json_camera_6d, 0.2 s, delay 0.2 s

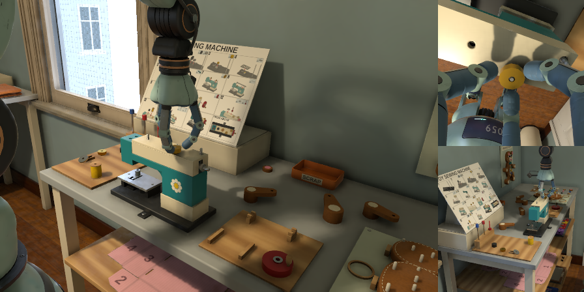R -94 -6 721, -4 92 38, 69 30 -66, 29, tips 0 -23 146, 20 11 146, -19 12 146. Base. Camera 435, 5 -93 -37
{"arm": {"position": [-0.094, -0.006, 0.721], "rotation": [0.726, -0.230, 0.648, 0.687, 0.302, -0.661], "gripper": 0.029, "thumb": [0.000, -0.023, 0.146], "index": [0.020, 0.011, 0.146], "middle": [-0.019, 0.012, 0.146]}, "base": [0.000, 0.000, 0.000]}

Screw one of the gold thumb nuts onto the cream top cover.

{"arm": {"position": [-0.094, -0.006, 0.721], "rotation": [-0.085, -0.378, 0.922, 0.995, 0.009, 0.096], "gripper": 0.035, "thumb": [0.000, -0.025, 0.146], "index": [0.023, 0.013, 0.147], "middle": [-0.022, 0.013, 0.146]}, "base": [0.000, 0.000, 0.000]}
